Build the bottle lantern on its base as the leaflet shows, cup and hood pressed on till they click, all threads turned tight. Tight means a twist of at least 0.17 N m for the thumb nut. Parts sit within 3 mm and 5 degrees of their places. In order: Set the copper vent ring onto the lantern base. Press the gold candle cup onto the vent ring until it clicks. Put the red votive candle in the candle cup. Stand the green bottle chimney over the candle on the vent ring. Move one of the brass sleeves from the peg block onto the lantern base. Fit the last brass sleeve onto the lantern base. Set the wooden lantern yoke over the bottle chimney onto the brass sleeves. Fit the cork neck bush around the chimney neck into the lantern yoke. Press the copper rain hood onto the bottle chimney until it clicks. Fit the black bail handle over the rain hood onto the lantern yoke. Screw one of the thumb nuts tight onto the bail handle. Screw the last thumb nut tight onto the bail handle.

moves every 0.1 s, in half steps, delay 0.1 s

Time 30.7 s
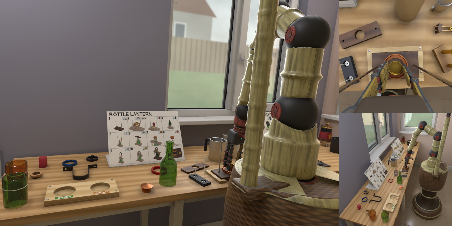C509 R583603527494598517594500535042e592440473

R502516497
hold
hold
R502504497
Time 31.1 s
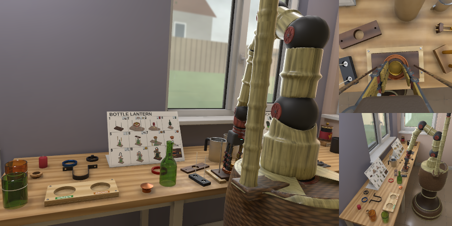C509 R583604528494598517594500535043e591441475

R501498498500500500517
hold
hold
hold
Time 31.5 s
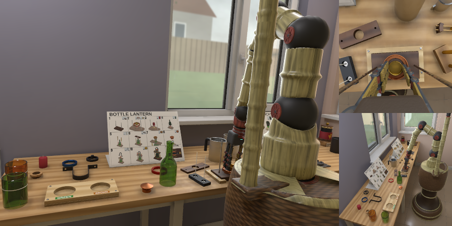C509 R583604528494598517594500535042e591441474

hold
hold
hold
hold
